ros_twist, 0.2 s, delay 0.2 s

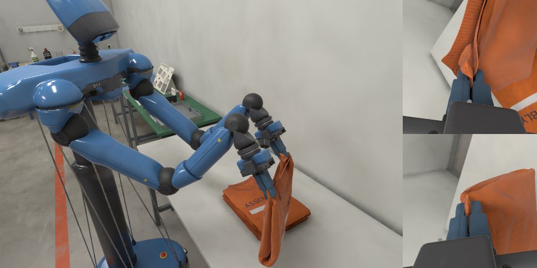R 718 -148 400, 54 -32 -78, -81 9 -59, 6. L 742 64 401, 58 -31 -75, -77 9 -63, 7. Base. Camera 742 -741 902, -32 83 -46, 94 34 -5

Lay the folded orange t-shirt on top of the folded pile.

right_twist: {linear: {x: 0.003, y: 0.088, z: -0.005}, angular: {x: 0.01, y: -0.08, z: -0.39}}
right_gripper: {position: 0.005}
left_twist: {linear: {x: 0.086, y: 0.069, z: 0.000}, angular: {x: 0.05, y: -0.05, z: -0.34}}
left_gripper: {position: 0.005}
cmd_vel: {linear: {x: 0.000, y: 0.000}, angular: {z: 0.00}}
